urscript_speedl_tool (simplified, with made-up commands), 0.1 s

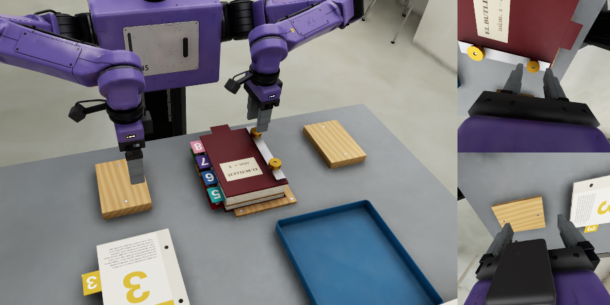R -168 590 598, 0 100 0, 32 0 -95, 94. L 108 610 781, 0 100 1, -39 -1 92, 43. Base. Camera 726, 4 68 73, 100 -6 0

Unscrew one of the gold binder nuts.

right: speedl(in_tool([0.000, 0.000, 0.000, 0.00, 0.00, 0.00]), a=5)
right: rq_move(0)
left: speedl(in_tool([0.000, 0.000, 0.000, 0.00, 0.00, 0.00]), a=5)
left: rq_move(137)
set_base([0.000, 0.000, 0.00])
